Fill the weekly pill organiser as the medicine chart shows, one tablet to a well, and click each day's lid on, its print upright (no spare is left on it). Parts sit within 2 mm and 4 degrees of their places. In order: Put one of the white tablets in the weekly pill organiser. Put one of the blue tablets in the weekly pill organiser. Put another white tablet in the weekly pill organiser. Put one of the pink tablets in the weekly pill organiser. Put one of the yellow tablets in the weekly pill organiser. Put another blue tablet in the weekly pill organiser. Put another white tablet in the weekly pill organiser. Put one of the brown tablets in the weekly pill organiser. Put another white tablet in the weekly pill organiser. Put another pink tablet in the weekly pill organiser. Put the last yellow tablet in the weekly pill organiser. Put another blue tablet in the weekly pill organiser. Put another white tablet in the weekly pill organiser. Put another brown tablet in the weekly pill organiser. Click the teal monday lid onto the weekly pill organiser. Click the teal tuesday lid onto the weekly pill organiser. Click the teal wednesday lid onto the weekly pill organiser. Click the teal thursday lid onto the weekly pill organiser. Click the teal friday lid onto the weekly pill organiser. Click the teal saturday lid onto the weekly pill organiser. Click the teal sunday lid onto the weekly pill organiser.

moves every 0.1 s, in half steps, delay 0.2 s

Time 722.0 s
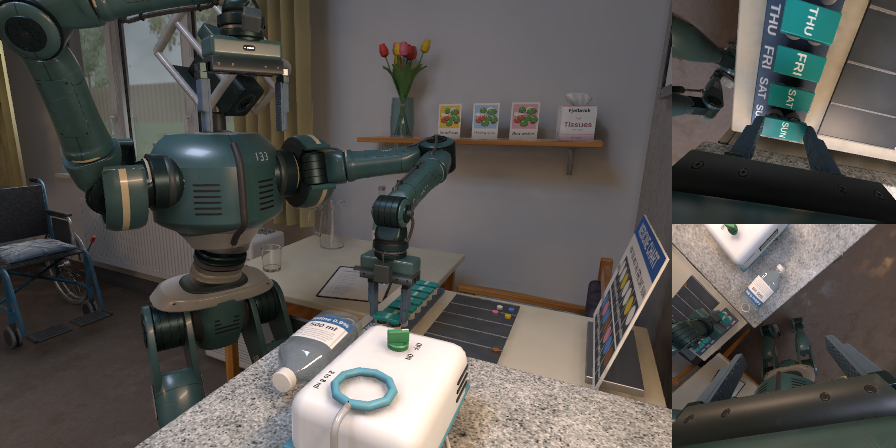C512 R463502423500600500418500443110e390463419 L524595456500600498586499450055e559518519

L500516500
L500522500
L501526502
L501530502
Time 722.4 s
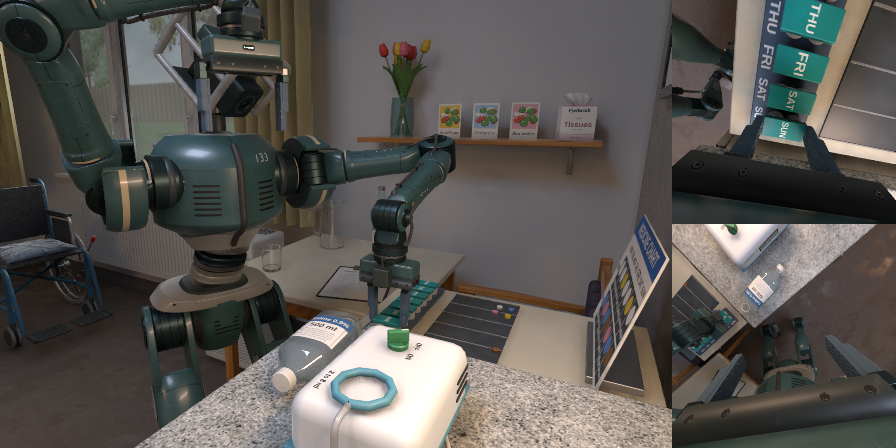C512 R463502423500600500418500443110e391464419 L524596456501600499586498450055e559518519

hold
hold
hold
L502510499
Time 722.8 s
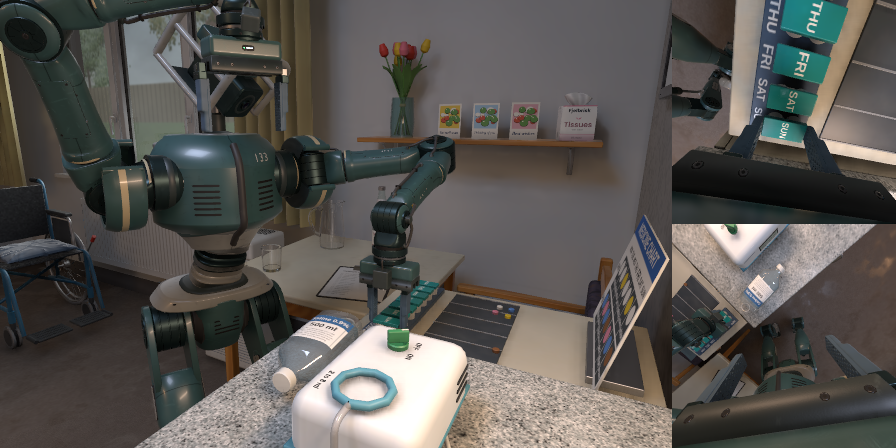C512 R463502423500600500417500443110e390464419 L524597456501600498586498450056e559519518

L502498499
L500494500
hold
hold
hold
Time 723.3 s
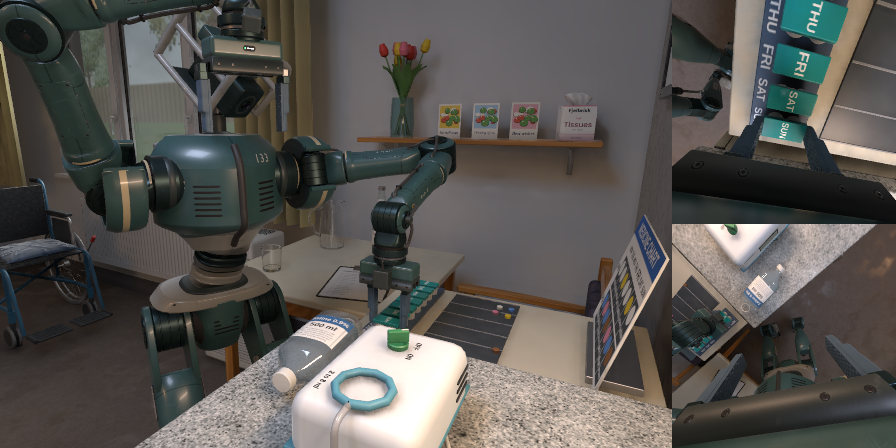C512 R463502423500600500417500444110e391464419 L524597456501600499586498450055e559519519

L502494499500502500511
hold
hold
hold
L498496501
